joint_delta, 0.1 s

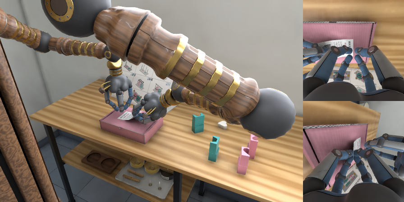R joints 75 62 -122 114 99 -40 -20, 488 -81 886, 1 81 -58, 72 40 57, 3, tips 0 -11 178, 11 0 178, 0 11 179, -11 0 179. L joints 34 65 -106 119 59 -90 43, 492 19 899, 2 0 -100, -69 72 -1, 18, tips 0 19 179, 19 0 179, 0 -19 179, -19 0 179. Torso joints 428. Base. Camera -243 -589 1425, 76 44 -47, 48 -87 -4

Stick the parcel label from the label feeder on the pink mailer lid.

R501500499499499500499497t500505497i492500496m499491495r507499496 L479487500481487506505500t500500500i500500500m500500500r500500500 B500500500
